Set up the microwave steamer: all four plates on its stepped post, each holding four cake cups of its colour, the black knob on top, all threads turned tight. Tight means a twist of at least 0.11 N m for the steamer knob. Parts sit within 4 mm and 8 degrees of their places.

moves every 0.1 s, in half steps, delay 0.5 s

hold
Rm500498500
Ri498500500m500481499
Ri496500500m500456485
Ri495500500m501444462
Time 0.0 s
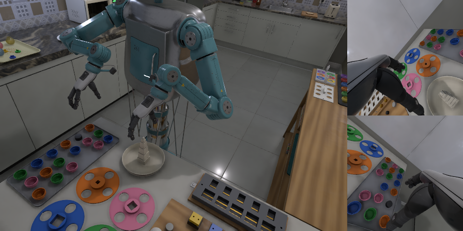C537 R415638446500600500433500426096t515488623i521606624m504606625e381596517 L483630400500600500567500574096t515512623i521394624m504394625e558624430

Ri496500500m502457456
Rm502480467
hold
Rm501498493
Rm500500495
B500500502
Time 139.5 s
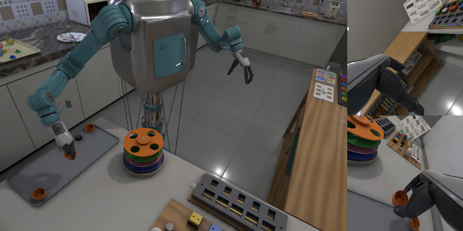C537 R416660390499600500569501427024t515520624i515573625m507543564e391611476 L596625507500600500430500572096t515512623i521394624m504394625e576610589

R604476518
R607476518498498499500
R604478518
R600480517
R580490513
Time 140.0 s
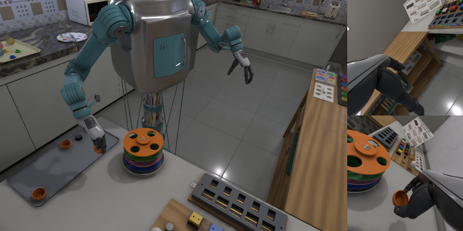C537 R443654395500600500569500427024t515520624i515573625m507544563e398616476 L596625507500600500430500572096t515512623i521394624m504394625e576610589

R549510509
R523518506
R509512502
hold
hold
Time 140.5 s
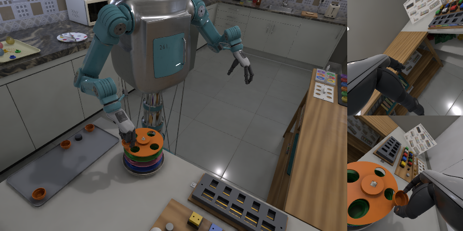C537 R470648399500600499569500428024t515520624i515573625m507544563e409623469 L596625507500600500430500572096t515512623i521394624m504394625e576610589

hold
R500512500t501509499i501491499m500501500
R498526499t500503500i500497500m500501500
R498530499t500499500i500501500m500499500
R500526500t500499500i500501500m500499500
R500516500t500498500i500502500
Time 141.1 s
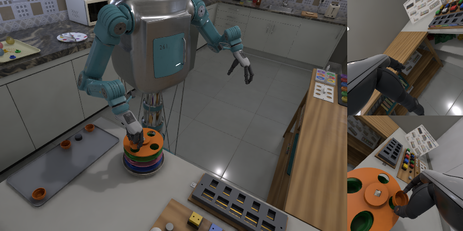C537 R475650400500600500569500428024t515520624i515573625m507544563e413626468 L596625507500600500430500572096t515512623i521394624m504394625e576610589

Rt500498500i500502500
Rt500494500i500506500m500500502
Rt500495500m500500506
Rt500497500
Rm500500506
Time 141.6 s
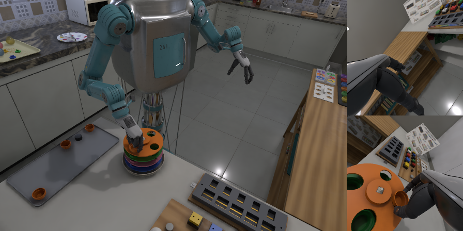C537 R474656400500600500569500428026t515518624i515575626m507544563e413626470 L596625507500600500430500572096t515512623i521394624m504394625e576610589

R498492496502502501500m500500506
R493474489
R477466468500506500500t501500500
R454472442500512500500e494494467
R435490434500518500500
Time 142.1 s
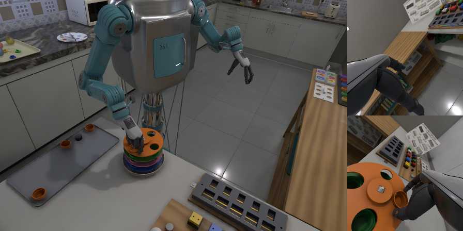C537 R474656400500600500569500428034t514513624i515581626m507544568e413626470 L596625507500600500430500572096t515512623i521394624m504394625e576610589

R422512447500522500500m500500501
R412526459500524500500
R403534464499526502500
R398538463499524502500
R397540462499524502500
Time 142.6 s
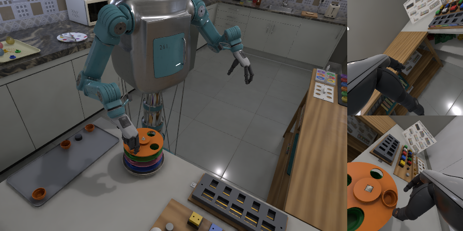C537 R470651393500600500566500424034t515513624i515581626m507544573e412625465 L596625507500600500430500572096t515512623i521394624m504394625e576610589

R398538460500524500500
R398536463499522502500
R398536463499522502500
R397538462499524502500
R398538460500524500500
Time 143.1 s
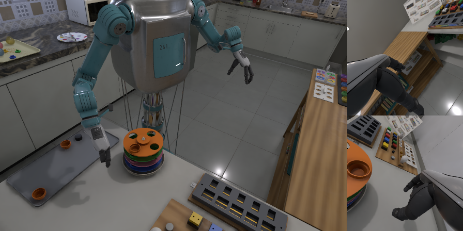C537 R446657382500600500548501413034t515513624i515581626m507544574e407623467 L596625507500600500430500572096t515512623i521394624m504394625e576610589

R398536460499524502500e498494470
R401536463499522502500e499494466
R404534466499522502500
R419530470499518502500
R439522476499514502500
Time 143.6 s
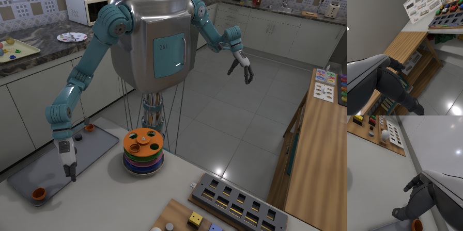C537 R419667372500600501529500404034t515513624i515581626m507544574e404620465 L596625507500600500430500572096t515512623i521394624m504394625e576610589

R463514485499510502500
hold
R496502499
R500500500
hold
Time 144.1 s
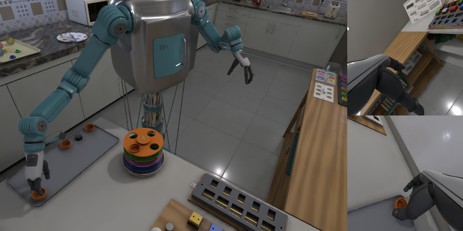C537 R395676363500600500510500401034t515513624i515581626m507544574e402617456 L596625507500600500430500572096t515512623i521394624m504394625e576610589

R500502500
R500514500
R502528501t500503500i500497500
R502534501t500505500i500495500
R501530498
R501518498t500504500i500494500
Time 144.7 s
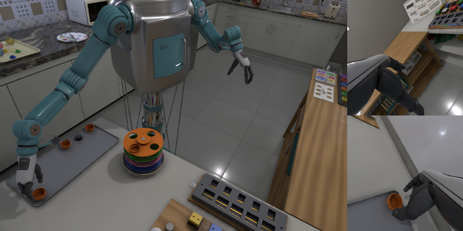C537 R390678361500600500506500400034t515513624i515581626m507544574e402616453 L596625507500600500430500572096t515512623i521394624m504394625e576610589

Rt500504500
hold
Rt500502500i500496499
Rt500506499i501492498m500500498
R500488500t500510498i501488497m500500497
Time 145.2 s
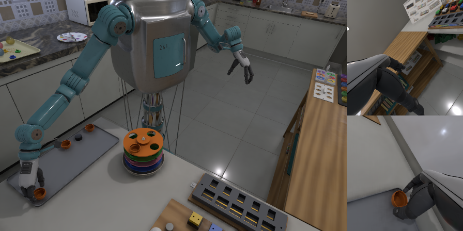C537 R390684361500600500506500400029t515516624i515577626m507544574e404617451 L596625507500600500430500572096t515512623i521394624m504394625e576610589

R500466500t500511498i501489498
R502438501t501512498m500500497
R507414504m500500497
R530412514i501489498m500500497
R564432526m500500497
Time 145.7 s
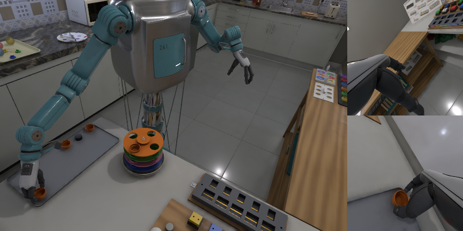C537 R390685361500600500506500400026t515518624i515573625m507544573e404617451 L596625507500600500430500572096t515512623i521394624m504394625e576610589

R586456537
R598468541m500500497
R601474544501498498500
R601476544m500500497e537526530
R602476542
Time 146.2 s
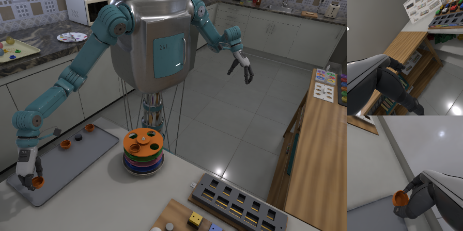C537 R394667363499600499506499400025t515519624i515573625m507544569e400616457 L596625507500600500430500572096t515512623i521394624m504394625e576610589

R602476542
R602476542m500501498
R599476543503500500500
R599474543
R601474541e530512501
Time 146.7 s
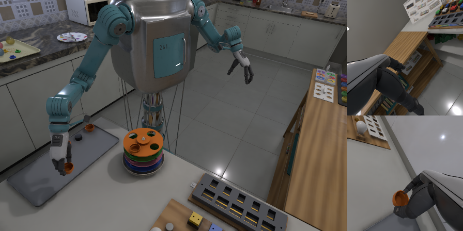C537 R419659374500600499506500400025t515519624i515573625m507544565e406622467 L596624507500600500430500572096t515512623i521394624m504394625e576610589

R602476542e521508494
R601476544e526510487
R601476544e525508476
R601474541e536508475
R599476543e550510477
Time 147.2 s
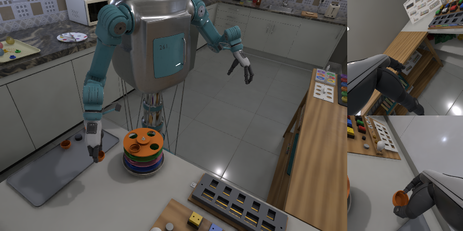C537 R446652385499600500506500400025t515519624i515573625m507545563e417628472 L596625507500600500430500572096t515512623i521394624m504394625e576610589

R601476544e551508467
R597488543e548508470
R587508535e539504478
R565528528e519500487
R534538515e498500499
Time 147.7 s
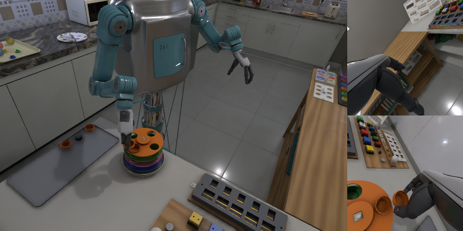C537 R472646396499600500506500400025t515519624i515573625m507545563e424630468 L596624507500600500430500572096t515512623i521394624m504394625e576610589

R511534506
hold
R500504500
hold
hold
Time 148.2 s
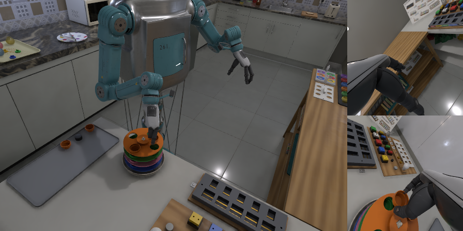C537 R493647405499600500506500400025t515519624i515573625m507545563e435631462 L596625507500600500430500572096t515512623i521394624m504394625e576610589

R500514500t501506499i501494499
R500526500t500499500i500499500
R500530500i500501500
R500526500t500499500i500502500
R500516500t500498500i500503500
Rt500497500i500503500
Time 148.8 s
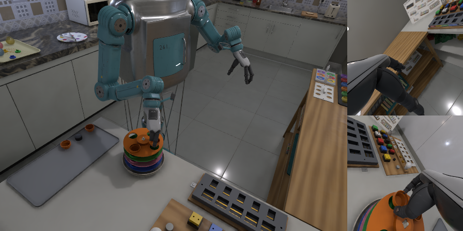C537 R494650405500600500506500400025t515519624i515573625m507545563e434632463 L596625507500600500430500572096t515512623i521394624m504394625e576610589

Rt500495500i500505500m500499504
Rt500497500m500499506
hold
R500488500m500500506
R500466500m500500506
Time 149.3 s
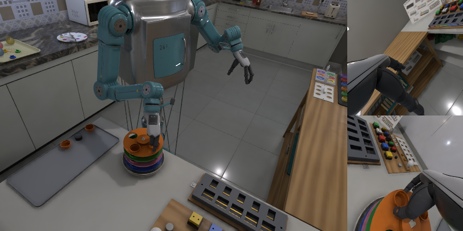C537 R494656405500600501506501400029t515516624i515576625m507545563e433632465 L596625507500600500430500572096t515512623i521394624m504394625e576610589

R487450500500496500500
R462450500500492500500
R432470498500490500500
R408502499500490500500
R393522501500492500500e385464540
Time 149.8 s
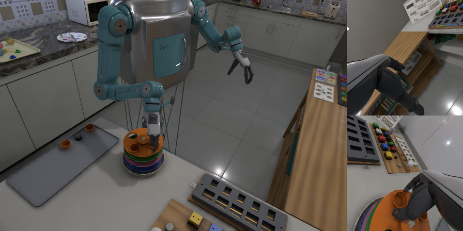C537 R494655405500600501506501400034t515513624i515580625m507544570e433632465 L596625507500600500430500572096t515512623i521394624m504394625e576610589

R391530501500492500500
R392530499500492500500
R392530499500490500500
R391530504500490500500
R391530507499492502500
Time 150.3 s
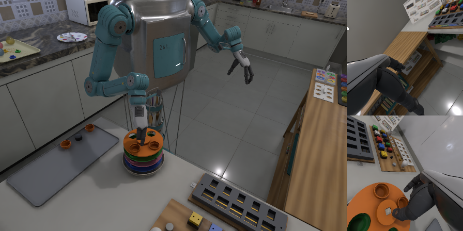C537 R479648405500600500514500401034t515512624i515580625m507544574e422629465 L596625507500600500430500572096t515512623i521394624m504394625e576610589

R392530512499492502500
R394532519500492500500
R394532525500492500500e467436563
R397530532500492500500e488454568
R398530536500492500500e495460566
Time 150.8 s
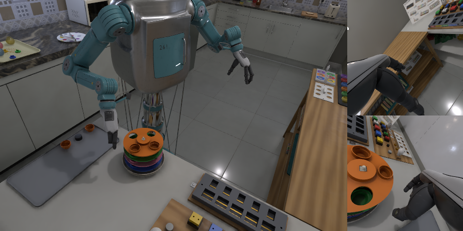C537 R450656406500600501522501402034t515512624i515580625m507544574e395614479 L596625507500600500430500572096t515512623i521394624m504394625e576610589

R399530539500490500500e495460553
R399530539500490500500e492458538
R399530539500492500500e501472534
R401530538500492500500e509490530
R406530536499490502500e512502523
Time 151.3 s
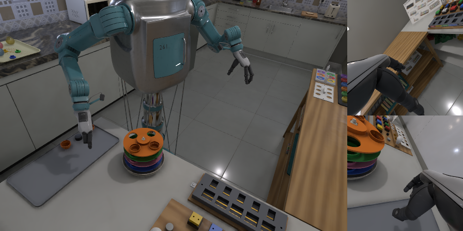C537 R423664412500600501529501404034t515512624i515580625m507544574e384597495 L596625507500600500430500572096t515512623i521394624m504394625e576610589

R426530530499490502500e514514514
R458534517
R482530506
R493516502
hold
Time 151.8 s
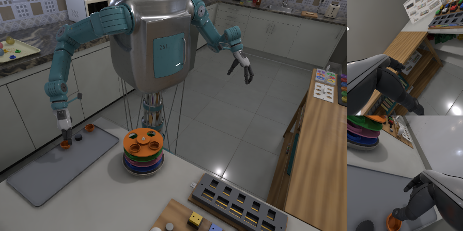C537 R397672422500600501537500407034t515512624i515580625m507544574e383589505 L596625507500600500430500572096t515512623i521394624m504394625e576610589

hold
hold
R503514500
R503528500t500503500i500497500
R502534501t500505500i500495500
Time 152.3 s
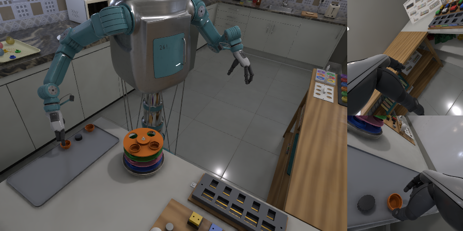C537 R388678425500600500540500408034t515512624i515580625m507544574e386593506 L596625507500600500430500572096t515512623i521394624m504394625e576610589

R502532501t500505500
R502520501t500505500i500495500
Rt500504500
Rt500504500
Rt500502500i501497500
Rt500506499i501493499m500500498
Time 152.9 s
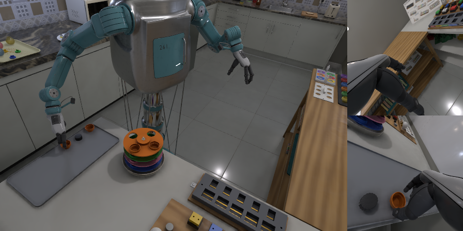C537 R388683425500600500540500408031t515514624i515578625m507544574e387596505 L596625507500600500430500572096t515512623i521394624m504394625e576610589

R500486500500498500500t501510498i502489498m500500497
R500464500500496500500
R508442499500490500500t501511498i501488498m500500497
R521432499500480500500m500500497
R550438499501474498500m500500497e486468507
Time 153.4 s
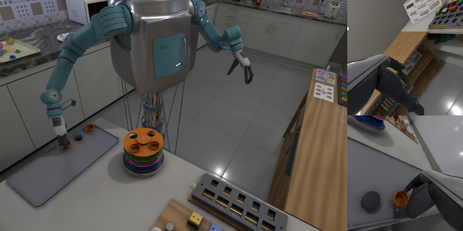C537 R389685425500600500540500408026t515518624i515575625m507544574e388597504 L596625507500600500430500572096t515512623i521394624m504394625e576610589

R579452498500470497500m500500497e496488505
R601462500498468499500
R610466502500466500500m500500497e507514498
R611464500501466498500e512528495
R611464497501466498500m500500497e508532484
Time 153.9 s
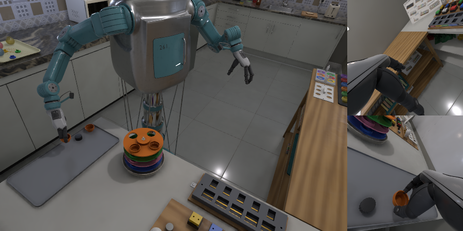C537 R392673426499600500549501413024t515519624i515573625m507544569e385591506 L596625507500600500430500572096t515512623i521394624m504394625e576610589

R611464497501466498500e511540478
R612466499500466500500e524556473
R611464500500468500500m500501499e526560465
R611464500501468498500e516550446
R609464499501466498500e507542425
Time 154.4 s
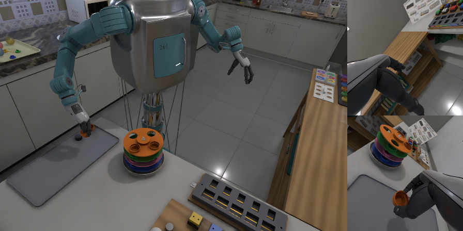C537 R418663425500600500572500431024t515519624i515573625m507544565e385591507 L596625507500600500430500572096t515512623i521394624m504394625e576610589

R609464499501466498500e507540410
R612464499500468497500e511538395
R612464499500468497500e516532379
R601466500500466500500e526526377
R585472500500464500500
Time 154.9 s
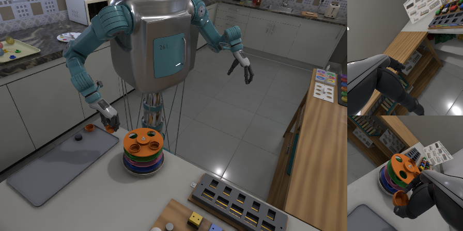C537 R447654425500600500589500455025t515519624i515573625m507545563e390604498 L596625507500600500430500572096t515512623i521394624m504394625e576610589

R575486500501466498500
R572504500501468498500
R560522500501476498500
R536536501501484498500
R514534501500490497500
